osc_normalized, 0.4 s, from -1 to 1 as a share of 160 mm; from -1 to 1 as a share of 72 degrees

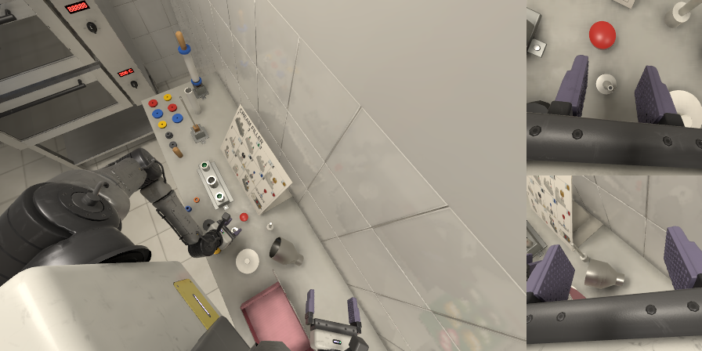R 251 -155 394, 77 54 -35, 57 -82 0, 94. L 193 213 112, 67 -1 -74, -2 -100 0, 50. Base. Head 45 69. Camera 200 40 1011, 26 26 -93, 71 -71 0

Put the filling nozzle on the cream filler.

[0.000, 0.000, 0.000, 0.000, 0.000, 0.000, -1.00, 0.002, 0.003, -0.318, 0.000, 0.000, 0.000, 0.39, 0.000, 0.000, 0.000, 0.000, 0.000]
